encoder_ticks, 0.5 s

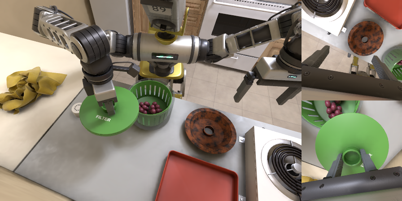R joints 138 35 -110 88 -53 101 115, 421 -173 1022, 0 -1 -100, 91 42 0, 44. L joints -29 141 57 80 -48 108 -146, 409 256 1079, 0 0 -100, 0 -100 0, 110. Torso joints 228. Base. Camera 697 -37 1415, -61 -2 -79, -6 100 2
3614,2441,794,3047,1450,3196,3354,44,1718,3653,2693,2963,1503,3273,390,110,228,0,0,2048

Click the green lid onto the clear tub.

3651,2334,859,3151,1546,3122,3557,34,1719,3653,2693,2962,1503,3274,390,110,227,0,0,2048
